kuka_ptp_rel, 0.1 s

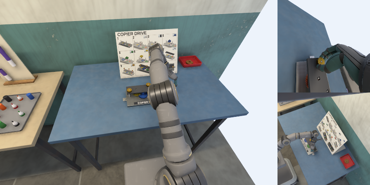R joints -11 49 -30 54 -10 102 121, 515 -118 74, 0 0 -100, -71 -70 0, 20, tips 13 23 104, 21 55 105, 6 55 105. Torso joints 441. Base. Head -9 47. Camera 19 146 573, 68 -11 -73, -16 -99 0

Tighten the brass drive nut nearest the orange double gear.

PTP_REL {A1 -1.64, A2 -2.56, A3 0.18, A4 4.28, A5 -2.21, A6 -4.04, A7 -3.09}
GRIP(19.9)
SET_thumb({thumb_x 0.1, thumb_y -2.2, thumb_z 0.1})
SET_index({index_x 0.0, index_y 2.1, index_z 0.1})
SET_middle({middle_x 0.0, middle_y 2.1, middle_z 0.1})
